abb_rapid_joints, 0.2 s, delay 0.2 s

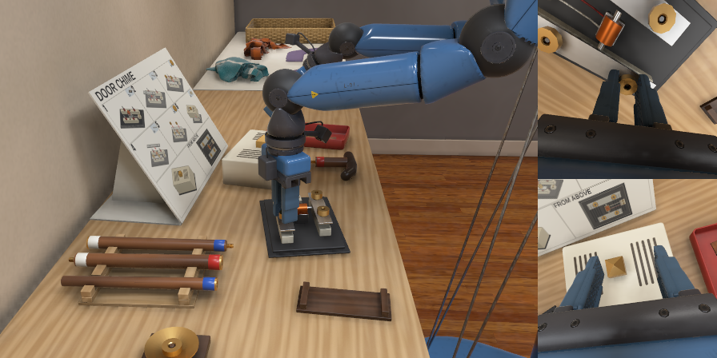R joints 3 -8 100 -16 -49 -157, 532 -288 154, 66 -25 -71, -35 -94 0, 62. L joints -20 21 58 0 -79 47, 521 55 58, 0 0 -100, -46 89 0, 22. Torso joints 840. Base. Camera 545 879 509, 1 -91 -42, -100 0 -1
T_ROB_R: MoveAbsJ [3.3,-8.1,99.8,-16.0,-48.9,-157.2], vmax, fine, tool0;
T_ROB_R: g_MoveTo 62.4;
T_ROB_L: MoveAbsJ [-20.0,20.9,58.1,0.1,-79.0,47.4], vmax, fine, tool0;
T_ROB_L: g_MoveTo 21.8;
Set_torso [839.9];
Set_base [0.0,0.0,0.0];

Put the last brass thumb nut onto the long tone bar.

T_ROB_R: MoveAbsJ [3.3,-8.1,99.8,-16.0,-49.0,-157.1], vmax, fine, tool0;
T_ROB_L: MoveAbsJ [-19.9,20.9,57.9,0.1,-78.8,-4.3], vmax, fine, tool0;
T_ROB_L: g_MoveTo 0.0;
Set_base [0.0,0.2,0.0];
